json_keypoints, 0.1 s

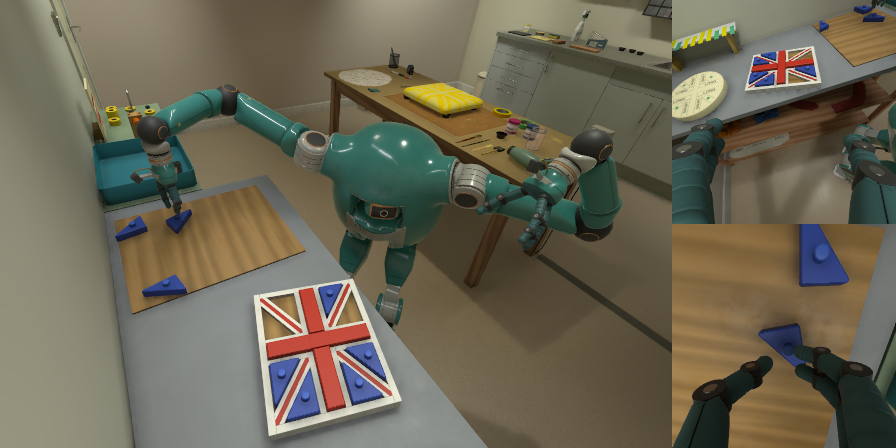R 370 -564 82, 1 0 -100, -50 -87 -1, 23, tips 0 -21 146, 12 19 146, -12 19 147. L 312 308 251, 51 -53 -68, -82 -54 -20, 126, tips 0 75 145, 12 -74 147, -12 -74 147. Base. Camera 1001 138 709, -74 -23 -63, -34 94 5
{"right": {"points": [368.9, -564.6, 202.3, 381.1, -545.6, 82.5, 359.5, -582.9, 82.2], "thumb": [0.0, -20.9, 145.8], "index": [11.5, 19.1, 146.1], "middle": [-11.5, 19.5, 146.7]}, "left": {"points": [250.0, 371.1, 332.8, 252.0, 268.3, 237.1, 371.2, 347.7, 265.8], "thumb": [0.0, 75.2, 145.4], "index": [11.5, -74.1, 146.5], "middle": [-11.5, -74.1, 146.5]}, "base": [0.0, 0.0, 0.000]}

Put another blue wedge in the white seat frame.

{"right": {"points": [368.3, -566.6, 196.5, 380.4, -548.3, 76.6, 358.8, -585.5, 76.5], "thumb": [0.0, -20.4, 145.3], "index": [11.5, 19.2, 146.0], "middle": [-11.5, 19.2, 146.7]}, "left": {"points": [250.1, 371.4, 332.6, 252.1, 268.5, 236.9, 371.4, 347.9, 265.6]}}
